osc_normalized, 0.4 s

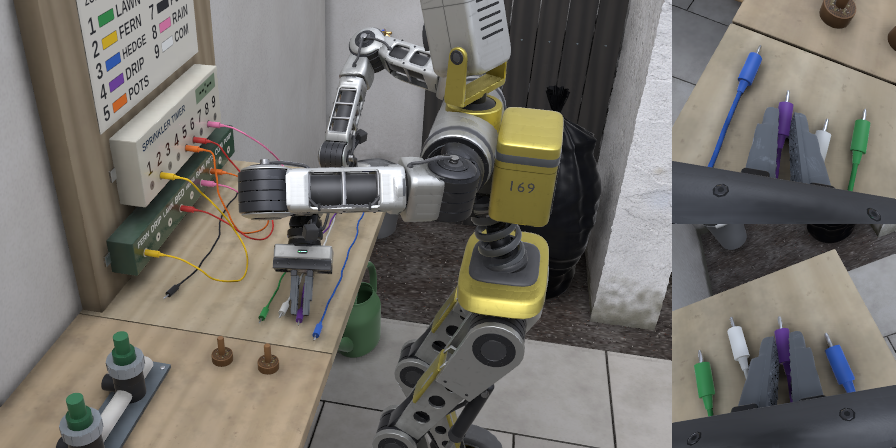R 323 -257 16, -7 -70 -71, -99 11 0, 11. L 305 244 16, -14 70 -70, 98 19 0, 11. Base. Camera -68 1314 909, 23 -82 -53, -96 -27 0

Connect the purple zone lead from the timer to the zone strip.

[0.055, 0.191, 0.359, 0.002, -0.081, 0.338, 1.00, 0.070, -0.092, 0.384, -0.001, -0.098, -0.341, 1.00, 0.000, 0.000, 0.000]
